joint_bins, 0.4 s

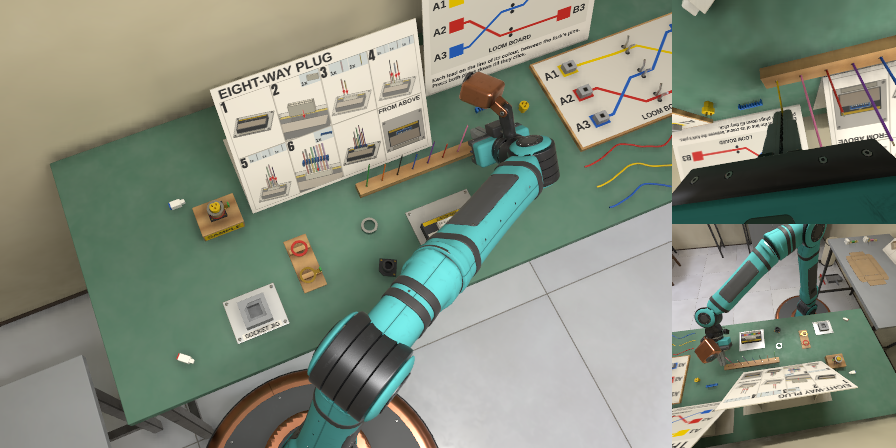R joints 47 7 107 52 53 -90, 652 -425 81, 69 18 -70, -26 97 -1, 2. Camera -30 -27 1392, 37 -5 -93, -14 -99 0

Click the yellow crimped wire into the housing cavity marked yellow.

128 126 125 125 131 132 0
